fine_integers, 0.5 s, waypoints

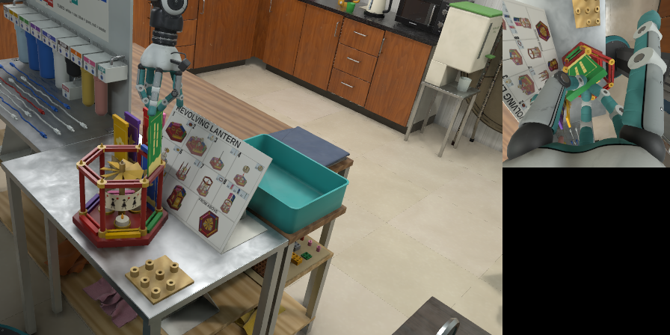R 496 -282 1192, -21 -12 -97, -44 90 -2, 8, tips 0 -12 146, 100 -33 140, 7 10 146, -7 10 146, -89 -29 145. Base. Camera -258 -1159 1715, 70 51 -50, 65 -75 14
49595,-28179,119228,6530,-28361,1041,753,0,-1194,14576,9969,-3257,14011,674,957,14578,-660,961,14590,-8922,-2907,14520,0,0,0

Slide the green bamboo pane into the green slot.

49692,-28124,106722,6431,-28415,852,856,0,1287,12797,9955,-3248,14059,-126,-1244,13078,165,-1142,13166,-8885,-2904,14536,2,4,0
